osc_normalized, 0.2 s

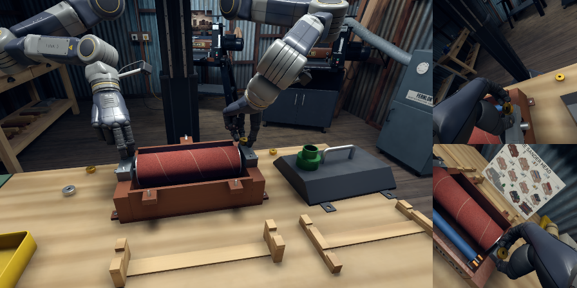R 423 -153 118, 0 1 -100, 97 23 0, 26, tips 15 27 124, 24 65 125, 6 70 126, -10 43 56, -22 42 51. L 426 146 118, 0 1 -100, 94 33 0, 27, tips 15 -26 124, 25 -67 126, 6 -68 126, -10 -42 56, -22 -41 51. Base. Camera 936 -27 397, -86 16 -48, 19 98 0

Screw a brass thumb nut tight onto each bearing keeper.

[0.000, -0.004, -0.001, 0.000, 0.001, 0.356, 0.46, 0.000, 0.000, 0.000, 0.000, 0.000, 0.000, 0.000, 0.000, 0.000, 0.000, 0.000, 0.000, 0.000, 0.000, 0.000, 0.004, 0.002, -0.005, 0.002, 0.001, 0.356, 0.43, 0.000, 0.000, 0.000, 0.000, 0.000, 0.000, 0.000, 0.000, 0.000, 0.000, -0.009, 0.021, 0.000, 0.006, 0.019, 0.000, 0.000, 0.000]
